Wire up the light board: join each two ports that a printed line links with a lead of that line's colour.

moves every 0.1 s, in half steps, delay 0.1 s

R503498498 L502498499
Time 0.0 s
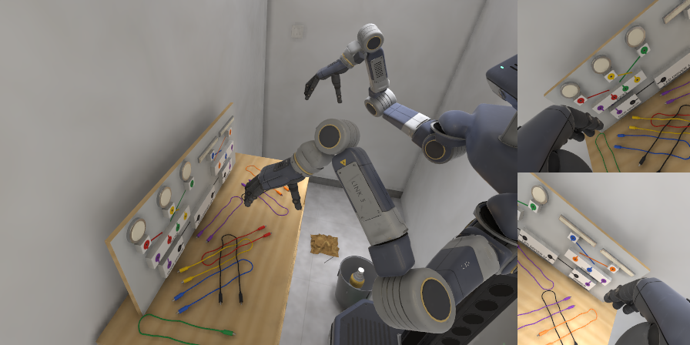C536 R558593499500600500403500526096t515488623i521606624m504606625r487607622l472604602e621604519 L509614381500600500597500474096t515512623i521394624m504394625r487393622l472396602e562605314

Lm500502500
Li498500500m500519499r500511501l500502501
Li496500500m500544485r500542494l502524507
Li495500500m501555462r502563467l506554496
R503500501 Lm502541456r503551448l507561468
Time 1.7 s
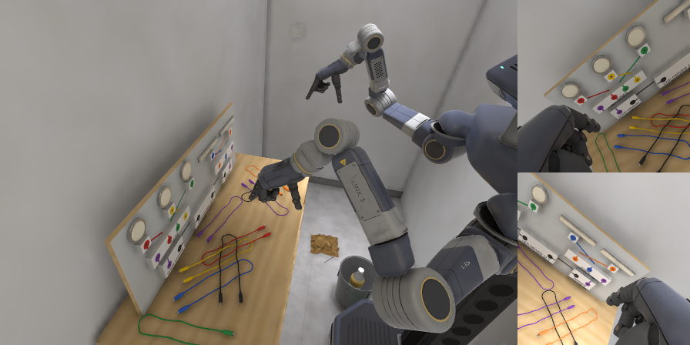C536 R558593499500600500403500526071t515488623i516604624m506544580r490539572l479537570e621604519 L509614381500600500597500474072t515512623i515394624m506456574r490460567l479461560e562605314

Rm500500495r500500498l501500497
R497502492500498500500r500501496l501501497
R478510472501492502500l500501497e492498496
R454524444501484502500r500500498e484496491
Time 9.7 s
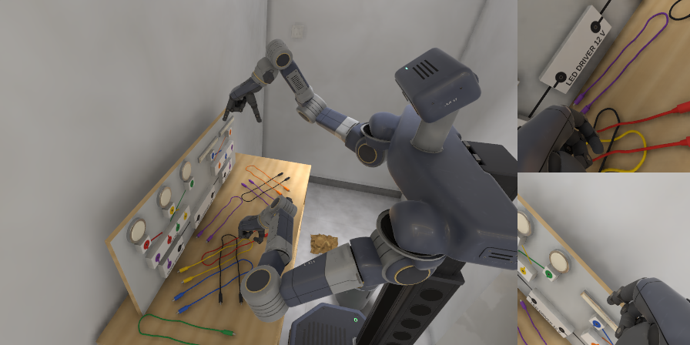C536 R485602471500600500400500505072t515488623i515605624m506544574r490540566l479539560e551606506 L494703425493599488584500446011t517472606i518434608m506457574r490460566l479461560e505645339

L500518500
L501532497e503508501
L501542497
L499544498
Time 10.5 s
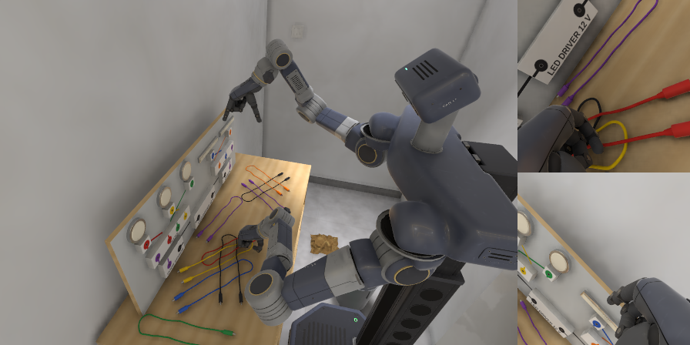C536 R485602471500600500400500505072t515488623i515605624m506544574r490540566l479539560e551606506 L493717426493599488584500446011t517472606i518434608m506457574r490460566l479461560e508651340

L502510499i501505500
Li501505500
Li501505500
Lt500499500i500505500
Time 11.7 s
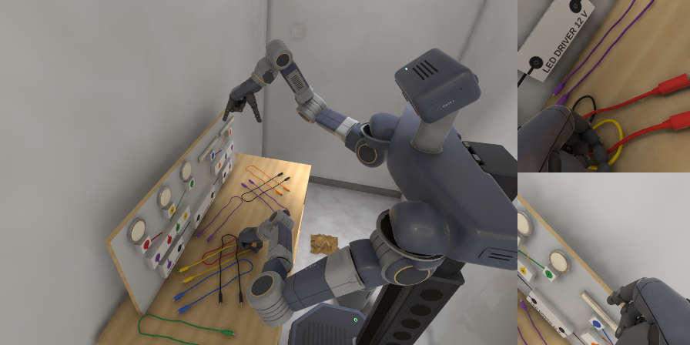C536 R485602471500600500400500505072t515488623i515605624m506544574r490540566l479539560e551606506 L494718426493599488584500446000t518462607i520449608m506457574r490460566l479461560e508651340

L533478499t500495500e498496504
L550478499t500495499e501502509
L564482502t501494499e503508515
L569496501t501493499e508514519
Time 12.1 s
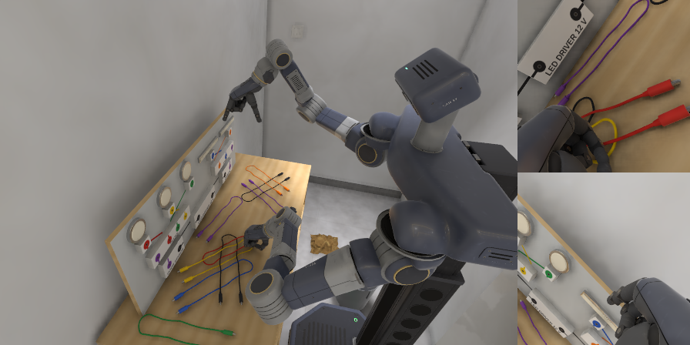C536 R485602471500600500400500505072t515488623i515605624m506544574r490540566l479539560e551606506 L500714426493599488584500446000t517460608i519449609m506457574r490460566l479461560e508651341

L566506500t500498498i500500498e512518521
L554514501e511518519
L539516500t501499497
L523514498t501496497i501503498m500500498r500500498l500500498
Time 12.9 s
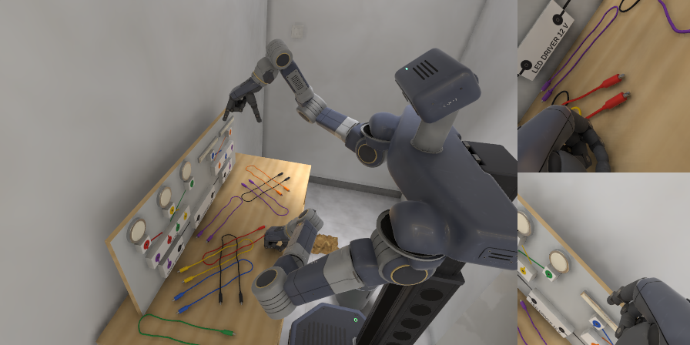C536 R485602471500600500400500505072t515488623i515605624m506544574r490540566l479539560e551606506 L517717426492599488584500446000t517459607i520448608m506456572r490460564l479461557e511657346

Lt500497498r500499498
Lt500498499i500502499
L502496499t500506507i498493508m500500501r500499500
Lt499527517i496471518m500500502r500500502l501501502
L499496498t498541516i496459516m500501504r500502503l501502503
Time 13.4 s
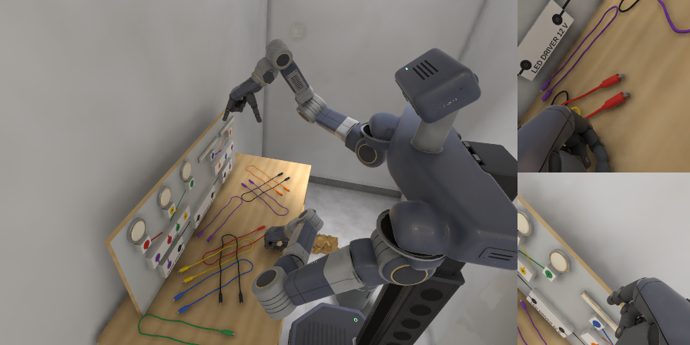C536 R485602471500600500400500505072t515488623i515605624m506544574r490540566l479539560e551606506 L517717427493599488584500446000t517460608i519447610m506456569r490459561l478460555e511657346

L496500498t496539511i497454510r500502503
L492514496497500499500t499537502i499456500m500500502r500500502l500500502
L486518497t500522497i500460493m500499502
L483512500t501507498r500499501
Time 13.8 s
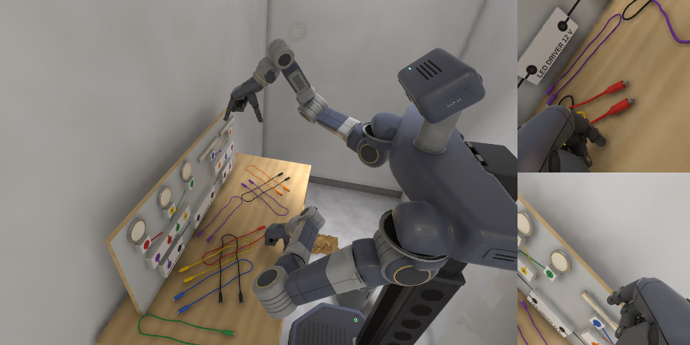C536 R486602471500600500400500505072t515488623i515605624m506544574r490540566l479539560e551607506 L517714427491599490584502445058t514504625i514404627m506457573r490461565l479462559e510656346

L487504499t501499500i500497499
L487498499t500488503i500512504m500500499l500500499
L487494499t500481505i500520506m500500497r500500497l500500497
L486494500t501481504i500520505l501500497
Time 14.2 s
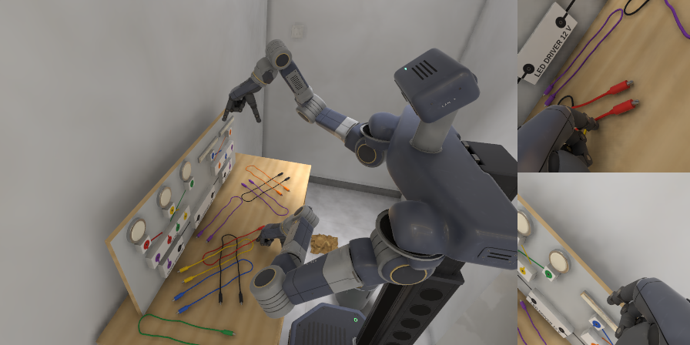C536 R484602471500600500400500505072t515488623i515605624m506544574r490540566l479539560e551607506 L513715428493599488584500445071t515510623i515393623m506456574r490460566l479461559e510655346

L487494502t501485502i500515503m500500497
L488492501m500500497r500500497l501499498
L491488501m500500497l501499498e493488500
L493482500m500500497r499500497l500500498e491486501
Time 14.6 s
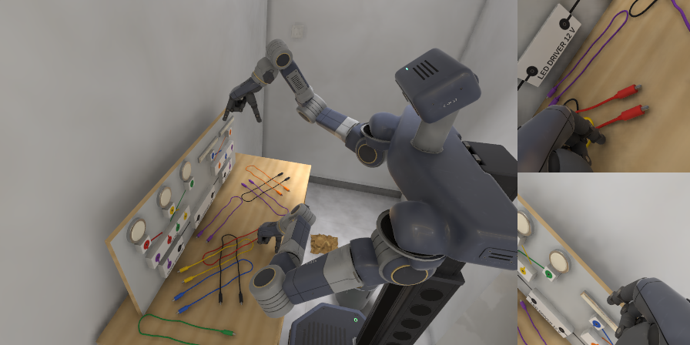C536 R484602471500600500400500505072t515488623i515605624m506544574r490540566l479539560e551606506 L510713428493599488584500445040t515490627i515414628m506456570r491460561l479461555e509653346

L497478499m500500497r499500497l500500498e493488500
L499468498t500514498i500485497m500500506r500500506l499501505e493488500
L497456499t500508499i500490499m500500506r500500505l500500505e491482501
L499448498t500499500i500499500m500500502r500499502l500499502e490480502
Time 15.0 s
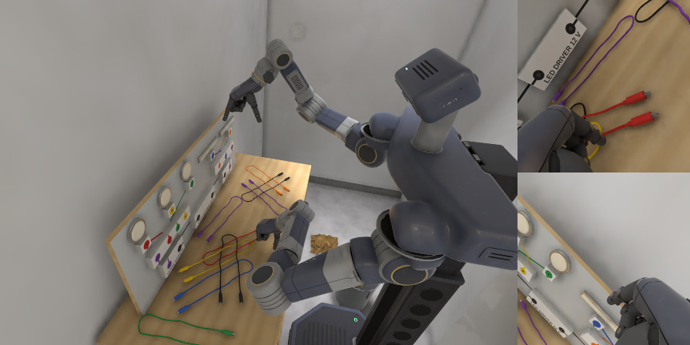C536 R485602471500600500400500505072t515488623i515605624m506544574r490540566l479539560e551606506 L509707429492599488584500445049t515496626i515408627m506457571r490460563l479461556e507650346

L502446499t500490500i500509501m500500497r500500497l501499497e490480502
L503452498t500508498i500495498m500500502r500500502l500500502e491482504
L502464499t500506499i500495499m500500503r500500503l500501502
L502480499t500512499i500490498m500500504r500500502
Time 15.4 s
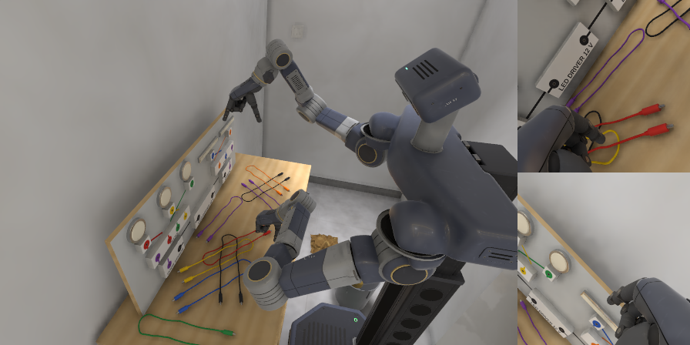C536 R485602471500600500400500505072t515488623i515605624m506544574r490540566l479539560e551606506 L509698429492599488584500445044t515493626i515411628m506457571r490460563l479460556e505647347

Lt500506499i500496499r500500501l500500501
hold
hold
hold
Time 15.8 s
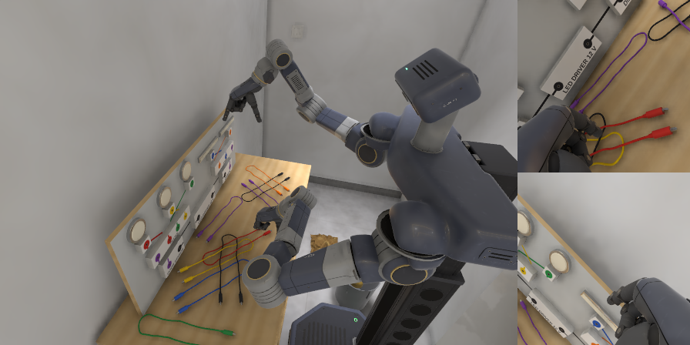C536 R485602471500600500400500505072t515488623i515605624m506544574r490540566l479539560e551606506 L509695429492599488584500445060t515504625i515402626m506457575r490460566l478461559e505646347

L501500497t500496500i500504500
L498502497500496500500t500490499i500511496
L495502496500494500500t500487492i500511493
L492502496501492502500t499487487i500512485
L489504495501488502500t500489484i501511485
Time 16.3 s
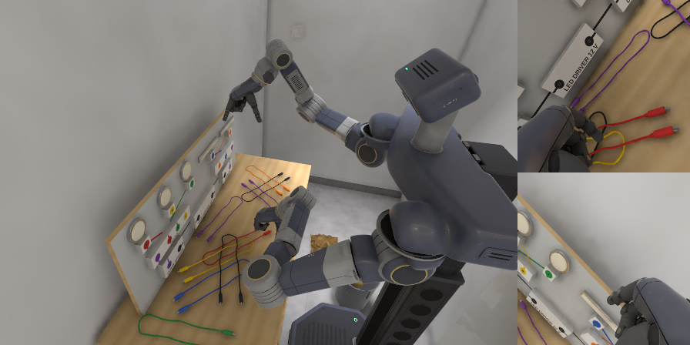C536 R485602471500600500400500505072t515488623i515605624m506544574r490540566l479539560e551606506 L508696429493599488585500448042t515493620i515414620m506457575r490460566l478461559e505647347

L487506495500486500500t501489489i501511490
L484504494500486500500t502488494i502511496
L484504494500484500500t501490498i501511500
L484506494500484500500t501490499i501512500
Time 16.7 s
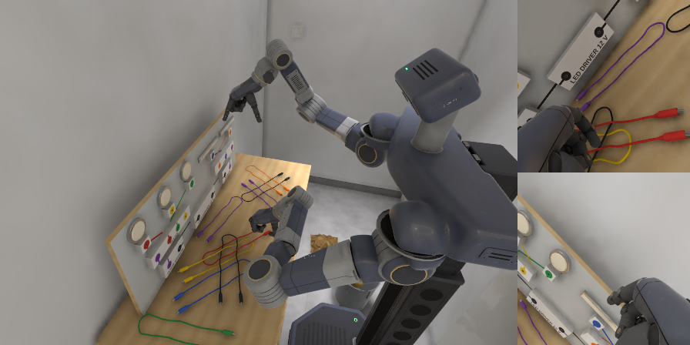C536 R485602471500600500400500505072t515488623i515605624m506544574r490540566l479539560e551606506 L504697428494599487590500457021t517478607i517429608m506457575r490460566l478461559e506648348

L484506494500484500500i501505500
L484506494500484500500i501505500
L484506494501484502500t500497500i500501500e501498504
L484506494501484502500t500504500i501504499m500500499
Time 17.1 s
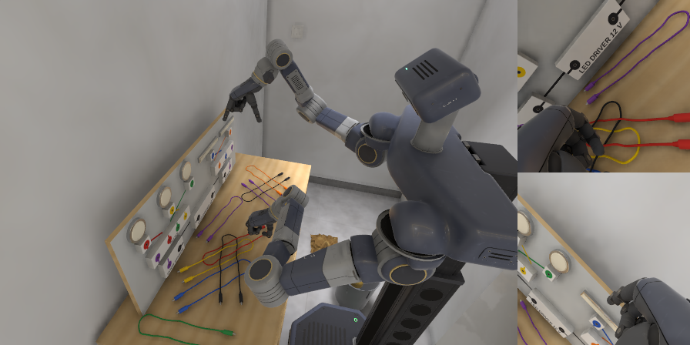C536 R485602471500600500400500505072t515488623i515605624m506544574r490540566l479539560e551606506 L501699427496599487595500469008t517470606i518437608m506457575r490460566l478461559e507649350

L484506494500486500500t500501500i500501500
L484506494500486500500i500501499
L487508495500488500500t500495498i500503498m500500499r500500499l501500499
L489510495500490500500t500498500i499500500m500500501r500500501l501500500
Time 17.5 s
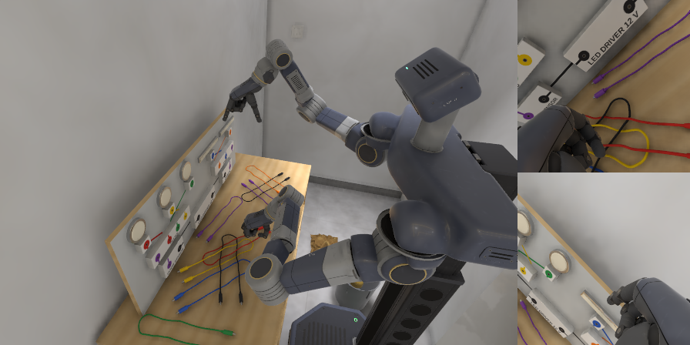C536 R485602471500600500400500505072t515488623i515605624m506544574r490540566l479539560e551606506 L497700426497599486598500479008t517471606i518439607m507457574r490460566l478461559e507650351

L493510497502492499500t500498499i500502499m499500500r500500499l500500499
L498510497t500499501i499498501m500500501r500500501l500500501
L501508497501498502500i500499501
L501506497
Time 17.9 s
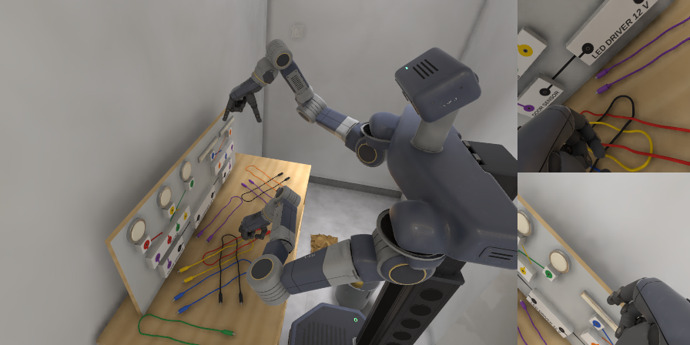C536 R485602471500600500400500505072t515488623i515605624m506544574r490540566l479539560e551606506 L495702426498599487599500484005t517468606i518440607m506457574r490460565l479461559e508651351

L501504497
hold
hold
L502500499
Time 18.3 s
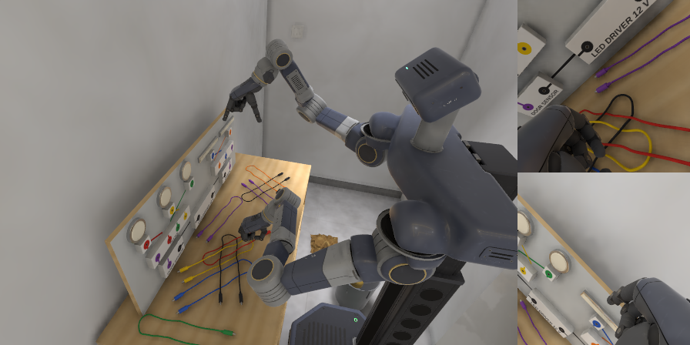C536 R485602471500600500400500505072t515488623i515605624m506544574r490540566l479539560e551606506 L495704426497599487599500484005t517468606i518439608m507457574r490460566l479461560e508651351

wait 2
L502506499
L502516499
L503528501499500498500
L503536501e505508504
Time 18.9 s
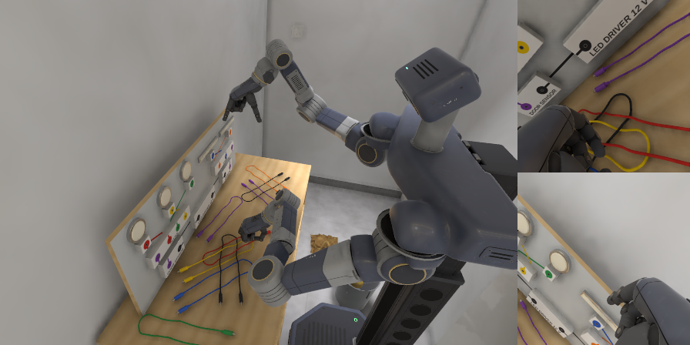C536 R485602471500600500400500505072t515488623i515605624m506544574r490540566l479539560e551606506 L495706426498599487599500484005t517468606i518439608m507457574r490460566l479461560e509653351

L502542499e504508502
L502542499
L502534499
L501526497t500496500i500504500
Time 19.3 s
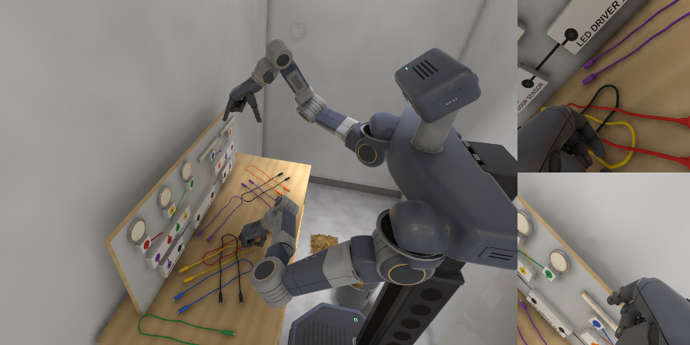C536 R485602471500600500400500505072t515488623i515605624m506544574r490540566l479539560e551606506 L495714426498599486599499484005t517468606i518439608m507457574r490460566l479461560e510654352

L502516496t500495500i500505500
L503510498i500505500
L502504499i501505500
Li500505500
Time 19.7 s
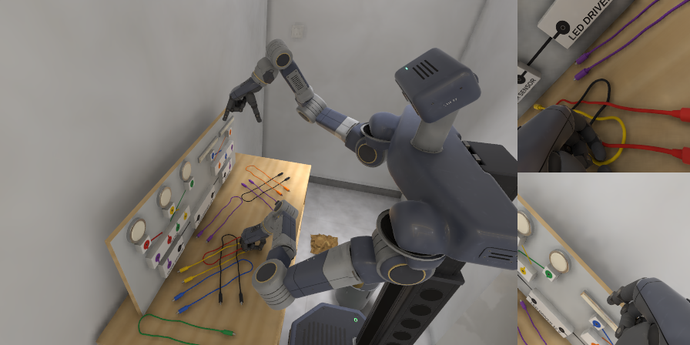C536 R485602471500600500400500505072t515488623i515605624m506544574r490540566l479539560e551606506 L495718426498599486599500484000t517463607i518443608m507457574r490460566l479461560e511656352

Lt500499500i500505500
Lt500498500i501505499
Lt500496500i501505499
Lt500496500i501505499
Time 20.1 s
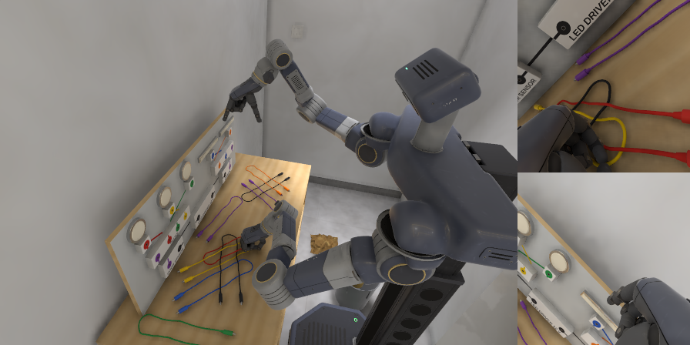C536 R485602471500600500400500505072t515488623i515605624m506544574r490540566l479539560e551606506 L495718426498599486599500484000t517462607i519448608m507457574r490460566l479461560e511656352

Lt500495500i500501500
Lt500498498i500502498
L506500498t501495497i501506497m500500498r500500498l500500498
L509496499t501492495i502509495m500500497r500500497l501500497
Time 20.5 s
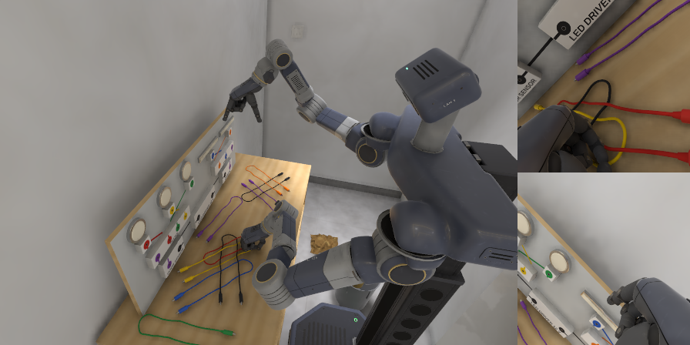C536 R485602471500600500400500505072t515488623i515605624m506544574r490540566l479539560e551607506 L495718426498599486599500484000t517460607i519447608m507457574r490460566l479461560e511656352

L512490496t501491495i502509495m500500497
L513486498t501492495i501508495m500500497r500500497l501499497
L512488499t500495497i500505497m500500497r500500497
L509490499m500500497r500500497l500500498
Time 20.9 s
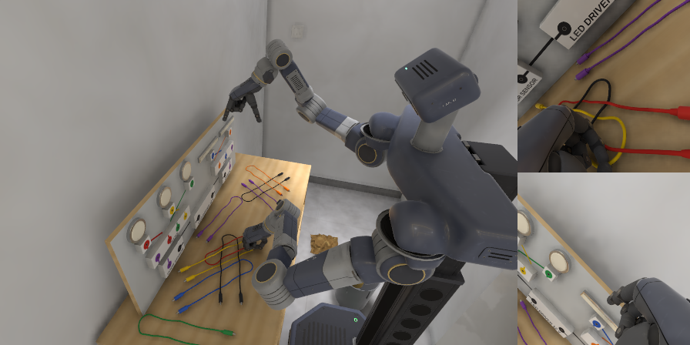C536 R485602471500600500400500505072t515488623i515605624m506544574r490540566l479539560e551606506 L497717426498599486599500484000t517461607i519448608m507457570r490460563l479460556e511656352

Lm500500497r500500497l500500498
Lm500500497l500500498
Lr500499498l500499498
Lm500499498
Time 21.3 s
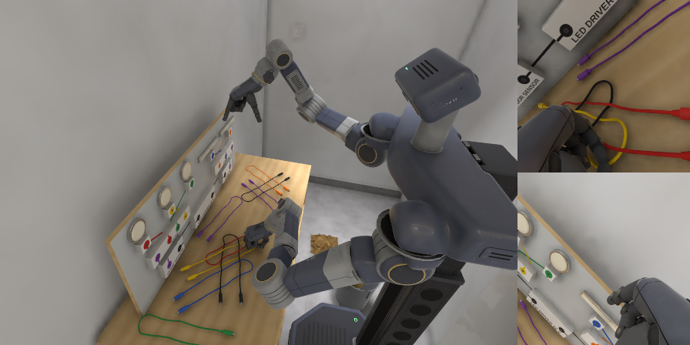C536 R485602471500600500400500505072t515488623i515605624m506544574r490540566l479539560e551606506 L498716426498599486599500484000t518461607i519448609m507457566r490460559l479460554e511656352

Lr499499499
L514498495r499499499
L532496490
L541500489e503504498
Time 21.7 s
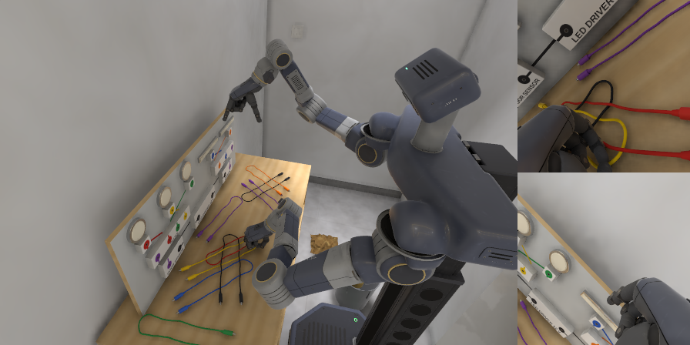C536 R485602471500600500400500505072t515488623i515605624m506544574r490540566l479539560e551606506 L500716426498599486599500484000t518461607i519448609m507456565r490459558l479459553e512657352

L540506487
L529510489
L514512495
L503512498
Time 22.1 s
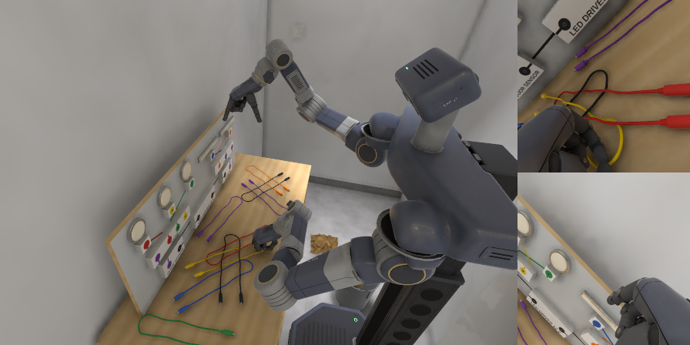C536 R485602471500600500400500505072t515488623i515605624m506544574r490540566l479539560e551606506 L507717424498599486599500484000t518461607i519448609m507456565r490458558l478459553e513658351

L501508497
L501504497
hold
Lt501493496i501506496m500500499r500499499l500499499
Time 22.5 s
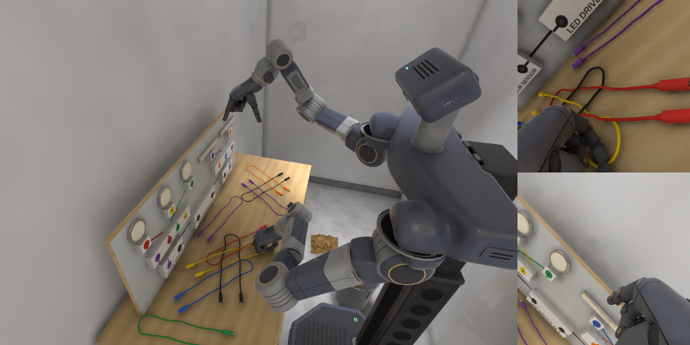C536 R485602471500600500400500505072t515488623i515605624m506544574r490540566l479539560e551606506 L507718424498599486599500484000t518461607i519448608m507456565r490458558l478459553e513659351

Li501507496m500500498
Lt501492495r500499498
Lt501491495i501508495l500500499
hold
L502504499500502500500
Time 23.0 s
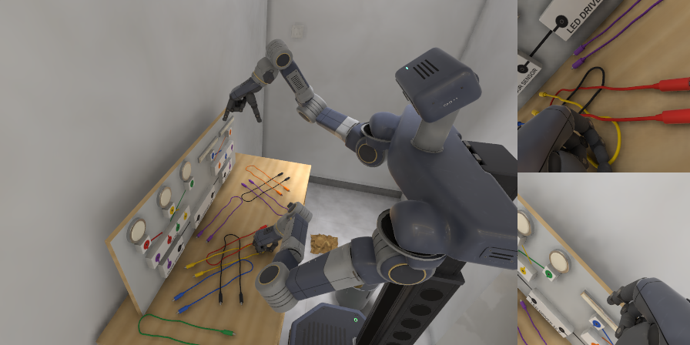C536 R485602471500600500400500505072t515488623i515605624m506544574r490540566l479539560e551606506 L507718424498599486599500484000t519461607i521448608m507456563r490457556l478458551e513659351

hold
hold
L510500500
L516496501
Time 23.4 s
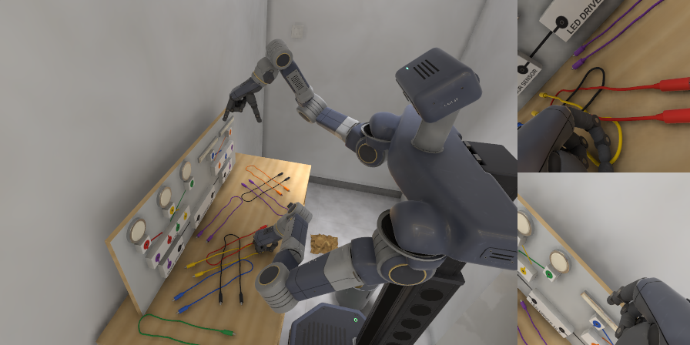C536 R485602471500600500400500505072t515488623i515605624m506544574r490540566l479539560e551606506 L507718424497599487599500483000t520461607i523449608m507456563r490457556l478458551e513659351

L528494505
L539492507
L543494506t499493496i498506496m500499499
L542498505t498495497i497504497m500499500e506504523
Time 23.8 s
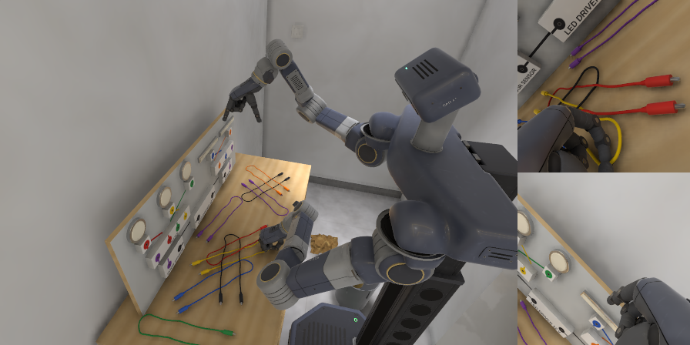C536 R485602471500600500400500505072t515488623i515605624m506544574r490540566l479539560e551606506 L514717426498599486599500483000t519461607i523448608m507455563r490457556l478458551e515660355

L532500504m500500501r500500501l501500501
L518502502
L510502500m500501502
L503500498r500500501
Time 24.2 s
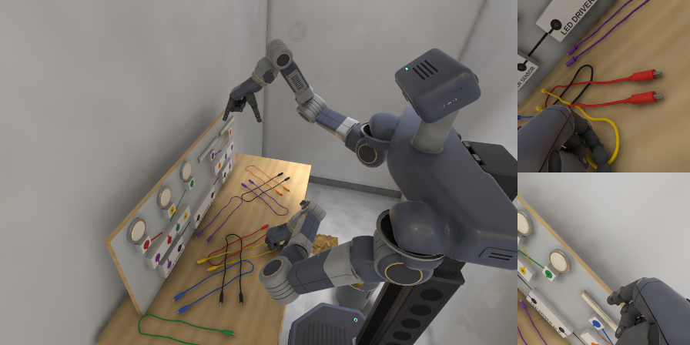C536 R485602471500600500400500505072t515488623i515605624m506544574r490540566l479539560e551606506 L519718427498599486599500483000t517461607i519448608m507455564r490458557l478458552e516661357

hold
Ll500501501
Lt501496498i501504498
L502498499t501504507i499496507m500500502r500500502l501500501
Lt499522516i496473517m500502504r500500503l501502503
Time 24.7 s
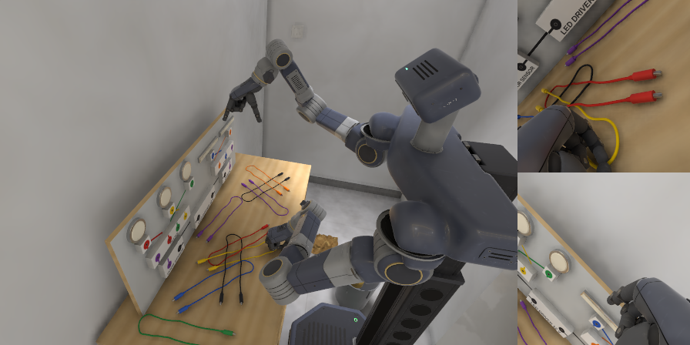C536 R485602471500600500400500505072t515488623i515605624m506544574r490540566l479539560e551606506 L519718427498599486599500483000t517461607i519448609m507456565r490458558l478459553e516661357

L499496498t499540516i496459516m500501508r500501505l500502505
L497502495t496541511i497453511r500501503l500500504
L494514492t498541503i499454502m499499505r500500502l500500503
L490520492t499533496i500460494r500500502
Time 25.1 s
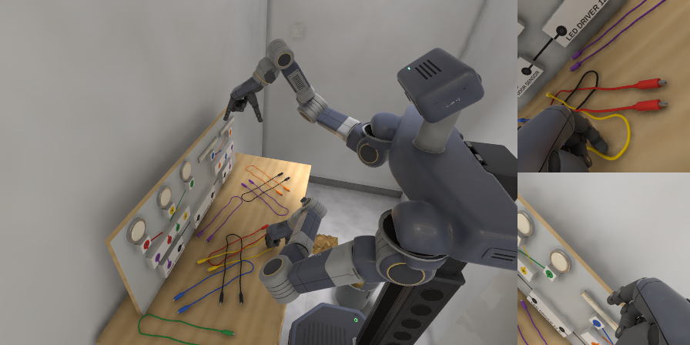C536 R486602471500600500400500505072t515488623i515605624m506544574r490540566l479539560e551607506 L519714427497599488599501483041t515496625i515422627m507457573r490459563l478460557e515660357

L481516494t500507499i502471492l500500502
L485506496t501497501i501494498r500501503
L488498496t501485504i500515505m500500499r500501501l501500500
L487494495t501479505i500524507m501500497r500500497l501500497
